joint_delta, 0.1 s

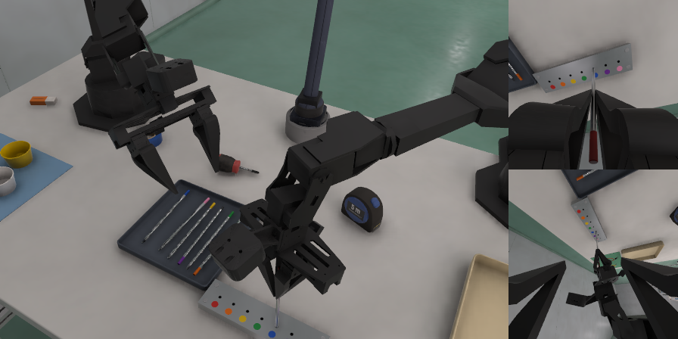R joints 44 12 88 20 39 -27, 430 -58 213, 34 61 -71, -87 50 2, 66. L joints 42 42 49 -3 78 12, 501 90 108, 17 -9 -98, 49 87 1, 4. Camera 841 185 637, -70 -26 -66, -35 94 0

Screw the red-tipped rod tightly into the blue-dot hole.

R500500500500500500499 L483495510552492243496
